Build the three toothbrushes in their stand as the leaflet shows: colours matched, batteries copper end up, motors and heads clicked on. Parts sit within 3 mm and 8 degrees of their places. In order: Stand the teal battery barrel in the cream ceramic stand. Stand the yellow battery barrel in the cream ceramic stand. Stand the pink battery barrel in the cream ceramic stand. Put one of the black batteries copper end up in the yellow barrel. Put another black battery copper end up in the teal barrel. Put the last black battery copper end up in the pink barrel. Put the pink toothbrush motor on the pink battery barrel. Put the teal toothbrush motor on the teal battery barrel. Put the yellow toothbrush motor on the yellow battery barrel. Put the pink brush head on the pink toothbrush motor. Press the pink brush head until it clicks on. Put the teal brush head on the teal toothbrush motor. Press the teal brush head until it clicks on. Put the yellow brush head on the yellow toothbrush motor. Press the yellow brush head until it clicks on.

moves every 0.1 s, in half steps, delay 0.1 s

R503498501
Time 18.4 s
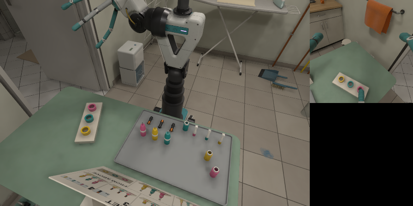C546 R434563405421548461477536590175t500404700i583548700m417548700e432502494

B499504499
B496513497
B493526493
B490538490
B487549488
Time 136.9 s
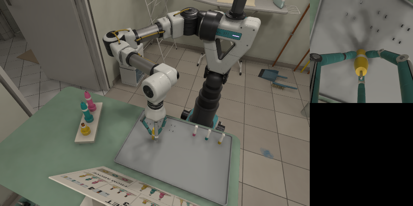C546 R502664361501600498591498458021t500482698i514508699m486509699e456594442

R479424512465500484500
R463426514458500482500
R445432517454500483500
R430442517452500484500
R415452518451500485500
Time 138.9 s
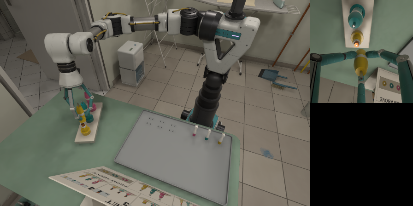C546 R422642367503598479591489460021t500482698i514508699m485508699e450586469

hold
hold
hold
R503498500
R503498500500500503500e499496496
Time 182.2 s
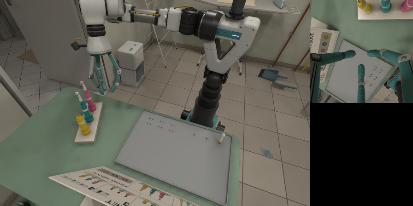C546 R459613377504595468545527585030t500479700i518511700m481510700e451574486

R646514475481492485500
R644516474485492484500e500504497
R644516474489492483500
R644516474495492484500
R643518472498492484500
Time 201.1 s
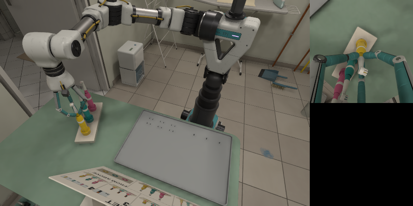C546 R420633366500600500400500495010t500488699i509505700m490506700e454563453

R504500502500504500500
R504502502500510500500
R504506502500512500500
R503508500
R503506500t500502499i497499499m503498499
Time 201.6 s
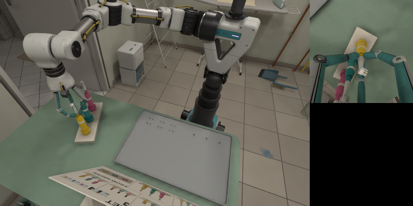C546 R420635366501600500400501500010t500488699i509505700m490506700e453564453

Rt500499500i500500501m500500501
Ri501500500m499501500
Rt500498500i501501500m499501500
Rt500498500i502501499m498501499
Rt500497500i503502500m498501500
Rt500497500i504502500m497502500
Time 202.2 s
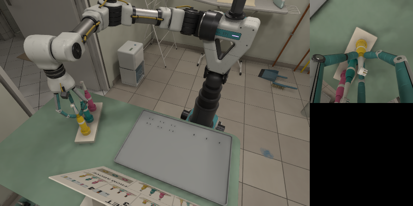C546 R420635366501600500400501501016t500485699i512507700m487508700e453564453

Ri503502500
hold
hold
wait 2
R504470502t500494500i505503500m495502500e504488495
R504440502t500489500i510505500m490505500e505474494
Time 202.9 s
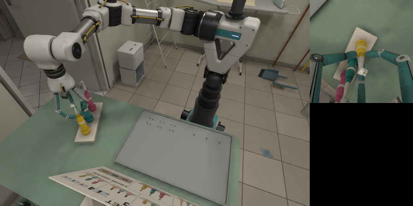C546 R420635366501600500400501501025t500481699i516509700m484509700e454564453

R504402502496500501500e509462498
R506382508491500502500e506460511
R516382533480500503500
R529398563467500503500
R542424596460500504500
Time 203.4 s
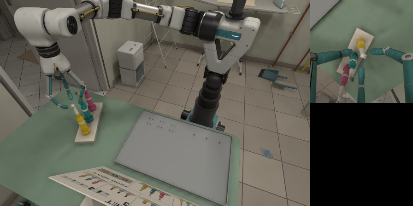C546 R421614370499600491400499501044t500472699i525514700m475514700e453557463

R551448617454500503500
R557468625454500503500
R561480630452500504500
R564486630453500501500
R564494630453498501500
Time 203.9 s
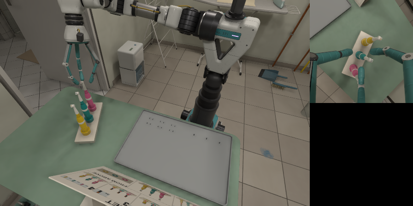C546 R431607392496591459400496502044t500472699i525514700m475514700e455572506

R562502629454498503500e594626683
R560512626454498503500
R553526603458500502500
R542540576466500501500
R526534543477500500500
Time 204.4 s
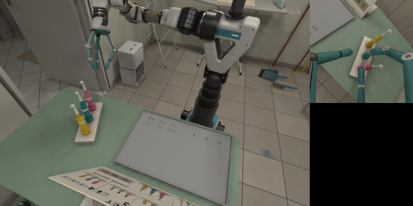C546 R441609414494574433400495503044t500472699i525514700m475514700e475597538

R513520520
hold
hold
hold
hold
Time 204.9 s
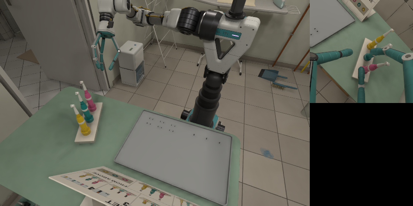C546 R443612416495571429400496503044t500472699i525514700m475514700e480601542

hold
hold
hold
hold
hold
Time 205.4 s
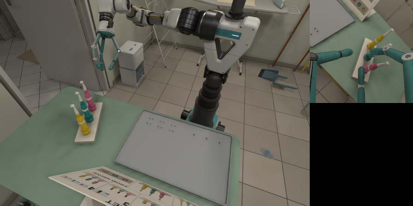C546 R443612416495571429400496503044t500472699i525514700m475514700e480601542

hold
hold
hold
hold
hold
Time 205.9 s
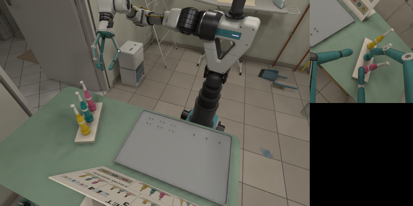C546 R443612416495571429400496503044t500472699i525514700m475514700e480601542

done
